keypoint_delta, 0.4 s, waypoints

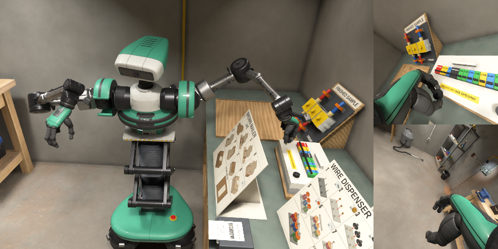R -487 619 943, 1 100 0, -57 0 -82, 55, tips 15 12 124, 24 82 125, 6 82 125, -10 41 66, -21 39 60. L 468 645 1031, -2 100 -1, -74 -2 -68, 20, tips 15 -30 124, 24 -65 125, 7 -64 125, -10 -43 56, -22 -42 51. Base. Camera 826, 1 49 87, 100 -3 0

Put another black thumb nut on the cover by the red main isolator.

R501500501501501502495500495t500499500i500500500m500500500r499500499l500500500 L532501587514499508487499491t502488497i499506498m499503499r500500500l501501501 B500500499
